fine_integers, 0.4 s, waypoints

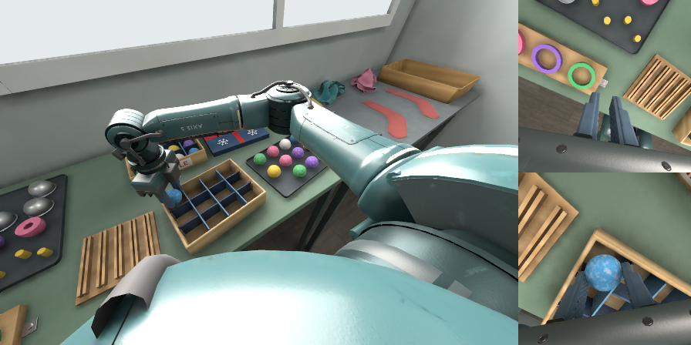R 448 32 67, -1 -1 -100, 83 -56 0, 44. L 370 379 224, 0 0 -100, 33 -94 0, 15. Base. Head -29 48. Camera 98 -39 460, 58 -33 -74, -49 -87 0
44751,3217,6705,27686,14709,-177,4357,36990,37928,22389,-30971,-5270,48,1473,0,0,0,-5141,8368

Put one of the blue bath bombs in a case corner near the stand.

44750,3216,5905,27560,14940,-158,4129,37001,37913,22392,-30971,-5268,46,1473,-16,42,3,-5123,8368
